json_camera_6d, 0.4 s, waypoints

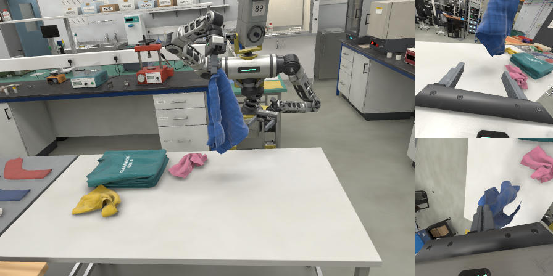R 27 -265 1192, 0 100 -4, -28 4 96, 2. L 249 -59 1472, -60 52 -61, -78 -20 59, 85. Base. Camera 1571, -8 -90 -42
{"right": {"position": [0.027, -0.265, 1.192], "rotation": [-0.961, -0.010, -0.277, -0.277, 0.039, 0.960], "gripper": 0.002}, "left": {"position": [0.249, -0.059, 1.472], "rotation": [-0.185, -0.829, -0.528, -0.779, -0.204, 0.593], "gripper": 0.085}, "base": [0.000, 0.000, 0.000]}

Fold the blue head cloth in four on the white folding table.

{"right": {"position": [0.026, -0.266, 1.191], "rotation": [-0.973, -0.003, -0.229, -0.229, 0.037, 0.973], "gripper": 0.003}, "left": {"position": [0.249, -0.060, 1.473], "rotation": [-0.182, -0.829, -0.529, -0.790, -0.196, 0.581], "gripper": 0.085}, "base": [0.000, 0.000, 0.000]}
